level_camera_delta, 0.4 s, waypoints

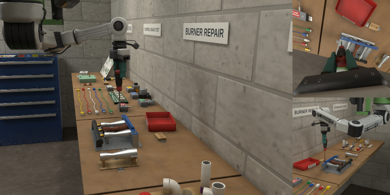R -122 224 1383, 0 100 0, 68 0 -74, 31. Base. Camera 481, 0 23 97, 100 -1 0

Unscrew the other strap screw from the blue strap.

R510506502500501500469 B500500500
